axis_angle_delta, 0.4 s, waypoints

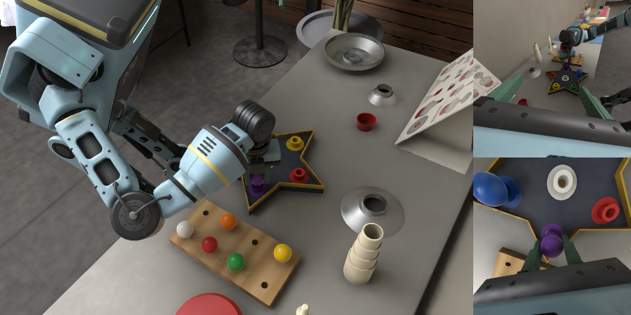R 479 -225 65, 0 0 -100, 96 27 0, 38. L 541 197 329, 8 -93 -35, -95 4 -32, 110. Base. Camera 603 -795 838, -19 62 -76, 98 20 -8

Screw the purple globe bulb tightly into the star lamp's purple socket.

right position: 0.0 0.0 0.0; rotation: 0.01 0.00 1.00 5.7; gripper: 5.3
left position: 0.0 0.0 0.0
base: 0.0 0.0 0.0
